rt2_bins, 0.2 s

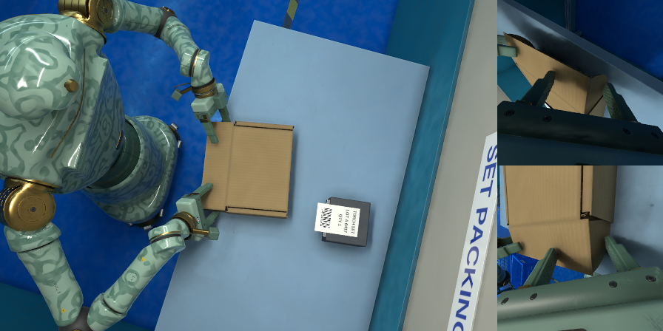R 468 -122 58, 30 60 -74, 34 -79 -51, 78. L 448 81 56, 41 -59 -70, 20 80 -56, 78. Base. Camera 608 -219 1241, -5 18 -98, 98 21 -1

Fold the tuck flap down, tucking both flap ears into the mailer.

0 127 126 132 116 128 124 75 126 128 127 131 129 130 75 128 128 128
